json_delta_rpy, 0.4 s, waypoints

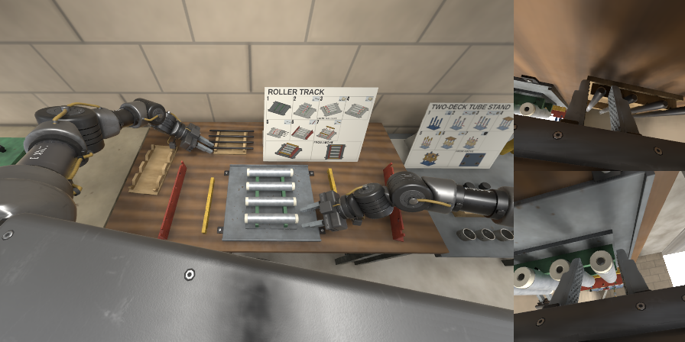R 344 -112 64, -12 70 -71, -99 -17 0, 44. L 606 317 27, 11 -70 -71, 99 16 0, 26. Base. Head 10 57. Camera 120 12 663, 53 10 -84, 18 -98 0

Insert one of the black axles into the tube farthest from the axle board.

{"right": {"position": {"x": -0.5, "y": 0.0, "z": 0.2}}, "left": {"position": {"x": 0.1, "y": 0.0, "z": 0.8}, "rotation": {"roll": 0.0, "pitch": -0.1, "yaw": 0.0}, "grip": 0.00}}
